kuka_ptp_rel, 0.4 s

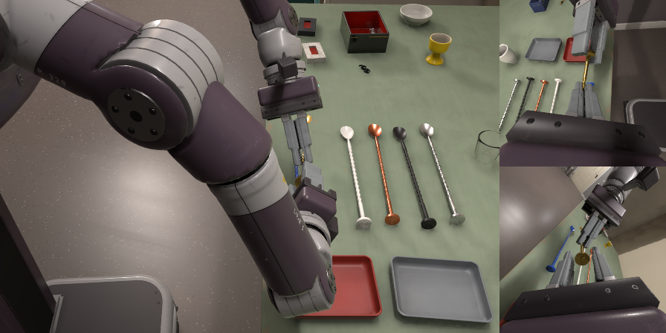R joints 23 84 12 61 -108 -82 139, 517 -157 126, 16 95 -26, 46 16 87, 36. L joints -15 56 38 58 89 40 15, 526 -88 112, 16 -71 -69, -95 8 -30, 6. Torso joints 877. Camera 405 -674 665, 4 72 -70, 100 -6 0

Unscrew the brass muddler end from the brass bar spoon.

R: PTP_REL {A1 -0.08, A2 0.50, A3 -1.47, A4 0.95, A5 -0.23, A6 0.25, A7 18.21}
L: GRIP(0.2)
